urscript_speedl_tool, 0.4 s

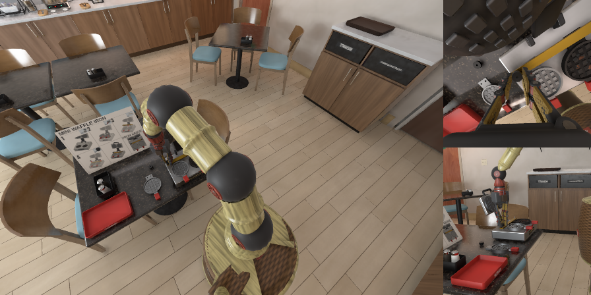R -324 864 526, 0 100 0, 100 0 2, 25. Camera 1732, 0 81 59, 100 -1 0

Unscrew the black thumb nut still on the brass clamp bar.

speedl(in_tool([0.000, 0.000, -0.001, 0.00, 0.01, -0.84]), a=5)
rq_move(188)
